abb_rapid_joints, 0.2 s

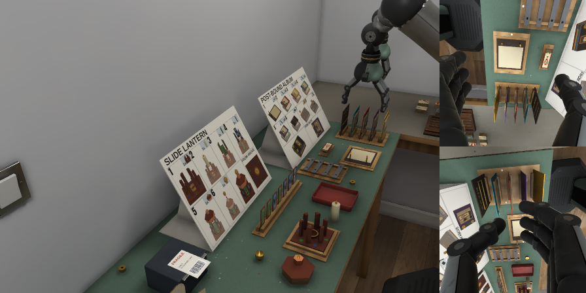R joints 138 42 -122 116 -77 31 -22, 470 -239 256, 0 1 -100, -100 1 0, 18, tips 0 -19 145, 23 17 147, 0 17 147, -23 17 147. L joints 130 16 -109 110 -69 34 4, 446 22 255, 0 1 -100, 100 -1 0, 115, tips 0 67 145, 23 -66 147, 0 -66 147, -23 -66 147. Torso joints 709. Base. Camera 211 1351 785, 47 -74 -47, -86 -51 -5
T_ROB_R: MoveAbsJ [137.7,41.6,-122.5,115.8,-76.5,31.2,-21.5], vmax, fine, tool0;
T_ROB_R: g_MoveTo 17.8;
T_ROB_R: Set_thumb [0.0,-18.6,144.9];
T_ROB_R: Set_index [23.0,16.9,146.8];
T_ROB_R: Set_middle [0.0,16.9,146.8];
T_ROB_R: Set_ring [-23.0,16.9,146.8];
T_ROB_L: MoveAbsJ [130.4,15.6,-108.9,110.1,-69.5,33.9,3.8], vmax, fine, tool0;
T_ROB_L: g_MoveTo 115.1;
T_ROB_L: Set_thumb [0.0,67.2,144.8];
T_ROB_L: Set_index [23.0,-65.6,146.5];
T_ROB_L: Set_middle [0.0,-65.6,146.5];
T_ROB_L: Set_ring [-23.0,-65.6,146.5];
Set_torso [708.5];
Set_base [0.0,0.0,0.0];

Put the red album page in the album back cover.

T_ROB_R: MoveAbsJ [137.7,41.7,-122.7,115.7,-76.6,31.2,-21.9], vmax, fine, tool0;
T_ROB_R: g_MoveTo 17.7;
T_ROB_R: Set_thumb [0.0,-18.3,145.1];
T_ROB_R: Set_index [23.0,16.8,147.1];
T_ROB_R: Set_middle [0.0,16.8,147.1];
T_ROB_R: Set_ring [-23.0,16.8,147.1];
T_ROB_L: MoveAbsJ [130.3,15.4,-108.9,109.8,-69.4,33.9,3.9], vmax, fine, tool0;
T_ROB_L: g_MoveTo 115.7;
T_ROB_L: Set_thumb [0.0,67.9,144.5];
T_ROB_L: Set_index [23.0,-66.5,146.1];
T_ROB_L: Set_middle [0.0,-66.5,146.1];
T_ROB_L: Set_ring [-23.0,-66.5,146.1];
Set_base [-0.1,1.4,0.1];
